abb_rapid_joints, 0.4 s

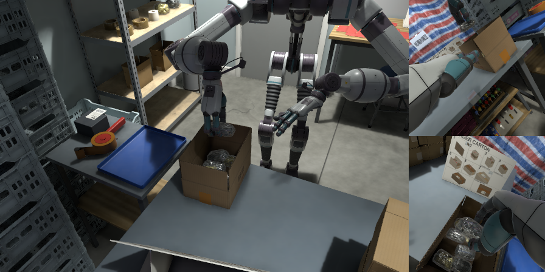R joints 87 40 -48 95 52 -89 47, 823 -203 264, -15 13 -98, 98 -8 -16, 38, tips 22 30 153, 30 89 155, 6 88 154. L joints 56 50 -58 132 12 -55 44, 590 49 100, 32 -15 -94, -78 52 -35, 35, tips 72 -128 92, 38 -177 120, 6 -189 126. Torso joints 450. Base. Camera 1673 34 913, -74 -26 -62, -29 96 -5
T_ROB_R: MoveAbsJ [87.0,40.0,-47.6,95.5,52.3,-89.5,46.9], vmax, fine, tool0;
T_ROB_R: g_MoveTo 38.2;
T_ROB_R: Set_thumb [22.0,29.7,153.0];
T_ROB_R: Set_index [30.2,88.9,154.6];
T_ROB_R: Set_middle [6.0,87.7,154.5];
T_ROB_L: MoveAbsJ [55.7,49.7,-57.8,131.9,12.3,-54.7,44.0], vmax, fine, tool0;
T_ROB_L: g_MoveTo 34.9;
T_ROB_L: Set_thumb [72.5,-127.8,91.8];
T_ROB_L: Set_index [37.6,-176.7,119.9];
T_ROB_L: Set_middle [6.2,-189.5,126.0];
Set_torso [450.4];
Set_base [0.0,0.0,0.0];

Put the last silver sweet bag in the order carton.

T_ROB_R: MoveAbsJ [87.2,38.9,-47.8,95.5,52.1,-90.0,47.4], vmax, fine, tool0;
T_ROB_R: g_MoveTo 23.6;
T_ROB_R: Set_thumb [23.4,41.6,150.3];
T_ROB_R: Set_index [30.0,82.0,153.4];
T_ROB_R: Set_middle [6.0,83.2,153.2];
T_ROB_L: MoveAbsJ [55.7,49.8,-57.7,131.9,12.4,-54.5,44.0], vmax, fine, tool0;
T_ROB_L: g_MoveTo 34.7;
T_ROB_L: Set_thumb [72.9,-128.0,91.5];
T_ROB_L: Set_index [37.7,-176.8,119.8];
T_ROB_L: Set_middle [6.1,-189.1,126.3];
Set_base [0.0,-0.1,0.0];
